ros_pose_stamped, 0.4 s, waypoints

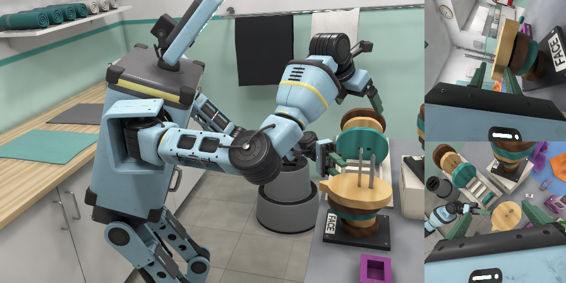R 612 -182 377, 44 37 -82, 64 -77 -1, 110. L 591 -122 143, 32 -95 -1, 0 0 -100, 39. Base. Camera 340 -1202 765, -11 90 -42, 99 7 -10
right_pose: {position: {x: 0.6125, y: -0.1824, z: 0.3775}, orientation: {x: -0.898, y: -0.323, z: -0.281, w: 0.104}}
right_gripper: {position: 0.1100}
left_pose: {position: {x: 0.5913, y: -0.1219, z: 0.1432}, orientation: {x: -0.117, y: 0.699, z: -0.696, w: 0.115}}
left_gripper: {position: 0.0390}
base: {forward: 0.0000, left: 0.0000, turn_left: 0.000}

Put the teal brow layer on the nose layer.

right_pose: {position: {x: 0.6126, y: -0.1822, z: 0.3774}, orientation: {x: -0.898, y: -0.323, z: -0.281, w: 0.104}}
left_pose: {position: {x: 0.5872, y: -0.0675, z: 0.1450}, orientation: {x: -0.095, y: 0.740, z: -0.652, w: 0.136}}
base: {forward: -0.0001, left: 0.0000, turn_left: 0.000}
